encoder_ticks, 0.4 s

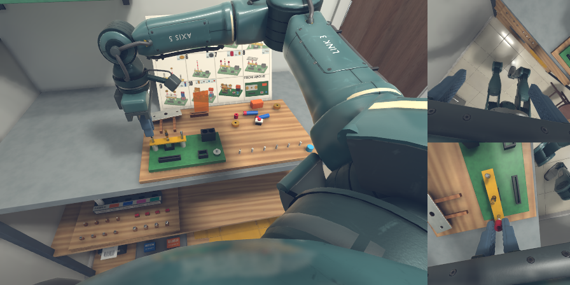R joints 105 37 -105 96 -79 83 -4, 483 -167 105, 0 -1 -100, -86 50 0, 13. L joints 147 40 -114 101 134 -98 55, 376 179 340, 0 0 -100, 0 -100 0, 110. Torso joints 332. Base. Head -40 46. Camera 91 -52 441, 53 -45 -72, -65 -76 0
3239,2473,850,3136,1148,2995,2006,13,3717,2499,753,3193,3567,932,2673,110,332,0,0,2048,1590,2569

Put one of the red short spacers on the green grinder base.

3237,2473,849,3138,1146,2993,2009,10,3717,2499,753,3193,3567,932,2673,110,332,0,0,2048,1590,2569
